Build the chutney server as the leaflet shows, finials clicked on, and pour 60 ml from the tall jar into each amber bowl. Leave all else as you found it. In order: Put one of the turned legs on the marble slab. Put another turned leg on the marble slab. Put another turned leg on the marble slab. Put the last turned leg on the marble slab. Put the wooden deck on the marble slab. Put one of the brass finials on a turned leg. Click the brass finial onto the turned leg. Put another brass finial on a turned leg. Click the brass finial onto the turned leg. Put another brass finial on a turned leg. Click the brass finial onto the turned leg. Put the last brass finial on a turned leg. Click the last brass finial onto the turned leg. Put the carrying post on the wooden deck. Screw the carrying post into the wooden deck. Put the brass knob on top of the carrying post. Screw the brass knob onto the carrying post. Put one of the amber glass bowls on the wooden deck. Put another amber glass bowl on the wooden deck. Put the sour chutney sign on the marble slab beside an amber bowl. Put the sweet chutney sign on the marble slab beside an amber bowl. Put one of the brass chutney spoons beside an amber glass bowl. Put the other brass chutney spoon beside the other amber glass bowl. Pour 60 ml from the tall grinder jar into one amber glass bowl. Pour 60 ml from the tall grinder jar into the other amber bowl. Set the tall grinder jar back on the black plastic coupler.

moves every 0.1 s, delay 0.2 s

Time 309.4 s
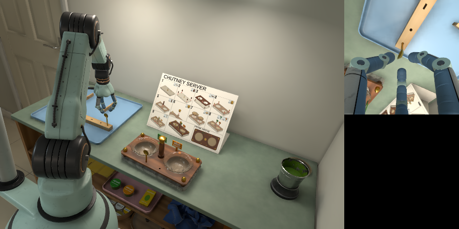C534 R429673509500600500545500589028t500478646i519511646m481511647e434557442

R500514500500499500500
R500512500
R500507500
hold
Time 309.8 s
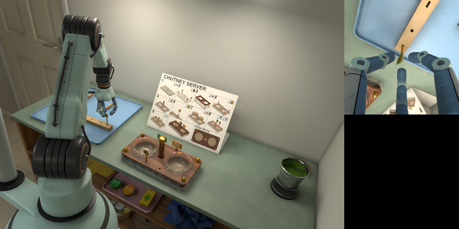C534 R430679510500600500544500590028t500478646i519511646m481511647e434559444

hold
Rt500502500i499499500m502499500
Rt500505500i497498500m504497500
hold
Rt500505500i496498500m504497500
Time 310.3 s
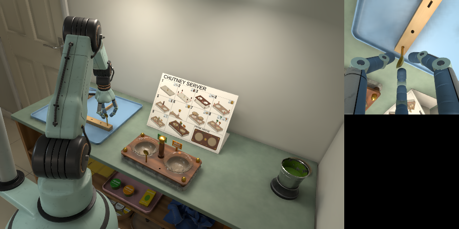C534 R430680509500600500544500590025t500480646i518511646m483510647e434560444

Rt500505500i496498500m505497500
Ri496498500
Rt500505500i496498500m505497500
Rt500505500i496498500m505497500
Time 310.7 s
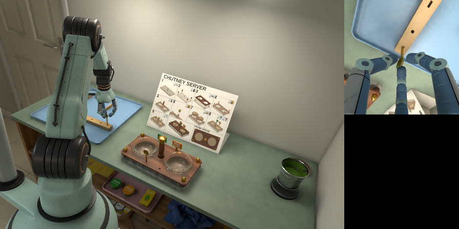C534 R430680509500600500544500590015t500485646i514509646m487507647e434560444

Ri496498500m505497500
Rt500501500i499499500m502499499
Rt500505497i493495496m508495495
Rt500510494i488492492m514492491
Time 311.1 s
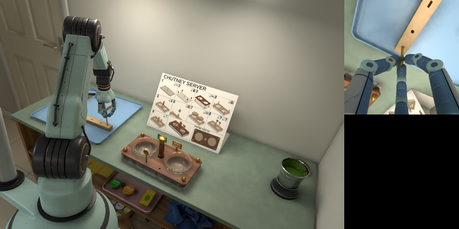C534 R430680509500600500544500590008t500489647i512507647m490506648e434560444

Rt500513492i485491490m516490489
R500495500t500510494i493494495m510491492
R500489500t500509495i496496497m507491494
R500484500m506491495
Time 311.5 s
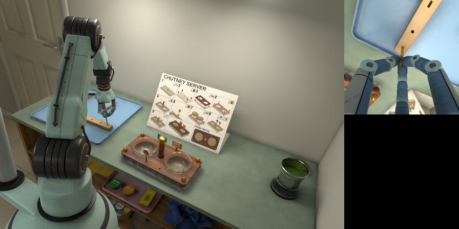C534 R430680509500600500544500590002t500490646i507505644m494506646e434559444

R500482500
R505481496m506491495
R512481489
R522482479500501500500i496495498m506490495
